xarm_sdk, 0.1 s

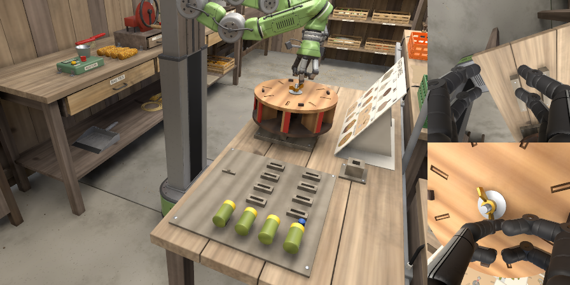R 482 -166 999, -2 -28 -96, -50 83 -23, 0, tips 1 3 145, 18 11 109, -18 11 108, -18 -11 108. L 399 444 1007, -4 -13 -99, 94 -34 0, 50, tips 18 33 147, 18 -33 147, -18 -33 146, -18 33 147. Base. Camera 684 -1319 1414, -37 77 -52, 90 44 1
right.set_servo_cartesian([481.9, -165.6, 998.7, -166.6, -8.9, -151.1])
right.set_gripper_position(0)
right.move_thumb(0.8, 3.4, 145.5)
right.move_index(18.4, 11.4, 108.5)
right.move_middle(-18.4, 11.1, 108.1)
right.move_ring(-18.4, -11.1, 108.4)
left.set_servo_cartesian([399.2, 443.8, 1006.6, 179.7, 7.7, 70.3])
left.set_gripper_position(334)
left.move_thumb(18.4, 33.0, 146.8)
left.move_index(18.4, -32.6, 146.7)
left.move_middle(-18.4, -32.6, 146.3)
left.move_ring(-18.4, 32.9, 146.6)
base.move(0.0, 0.0, 0.0)

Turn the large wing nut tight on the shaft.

right.set_servo_cartesian([496.3, -183.5, 998.5, -166.6, -8.9, -151.2])
right.move_thumb(0.3, 4.7, 144.7)
right.move_index(18.4, 11.6, 108.6)
right.move_middle(-18.4, 11.0, 108.8)
left.set_servo_cartesian([399.4, 444.1, 1006.3, 179.7, 7.7, 70.3])
left.set_gripper_position(338)
left.move_thumb(18.4, 33.1, 146.7)
left.move_middle(-18.4, -32.3, 146.3)
left.move_ring(-18.4, 32.7, 146.6)
